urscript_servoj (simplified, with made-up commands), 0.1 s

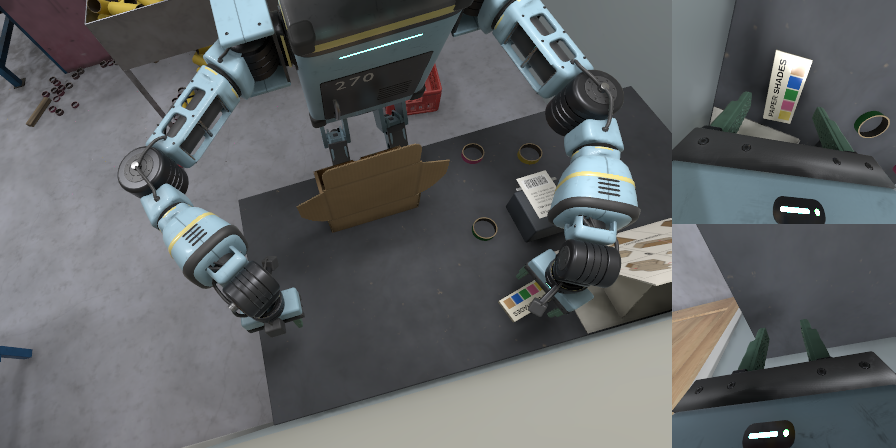R joints 101 53 -82 88 79 -82 35, 572 -347 919, 14 0 -99, -1 100 0, 45. L joints 99 18 -81 50 78 -85 135, 645 195 868, 0 -1 -100, -97 -25 1, 86. Torso joints 444. Base. Camera 743 -181 1692, -43 0 -90, 25 96 -12
right: servoj([1.7582, 0.9179, -1.4353, 1.5307, 1.3742, -1.4255, 0.6057])
right: rq_move(151)
left: servoj([1.7240, 0.3212, -1.4158, 0.8710, 1.3570, -1.4872, 2.3635])
left: rq_move(55)
set_torso([0.444])
set_base([0.000, 0.000, 0.0000])

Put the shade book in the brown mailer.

right: servoj([1.7606, 0.9196, -1.4339, 1.5333, 1.3750, -1.4271, 0.6062])
left: servoj([1.7225, 0.3195, -1.4573, 0.8644, 1.3777, -1.4483, 2.3595])
